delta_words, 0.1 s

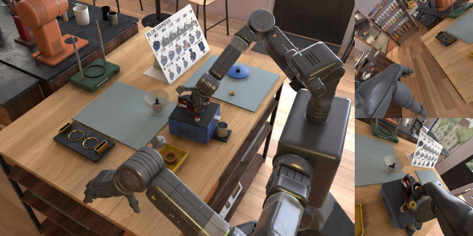R 61 951 1094, -1 100 -1, -15 0 99, 16, tips 15 32 124, 23 62 125, 7 65 125, -10 43 56, -22 42 51. L -170 734 495, 0 100 0, 90 0 -44, 96, tips 15 12 123, 21 -106 124, 4 -106 125, -13 -107 122, -28 -104 102. Base. Camera 1142, -2 68 73, 100 2 0

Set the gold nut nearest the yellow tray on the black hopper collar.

R right 2 down 2 away 2 cw 30 tipright 1 close 15t503515495i499494498m499493498r500500500l501500500 L away 1 B500500500
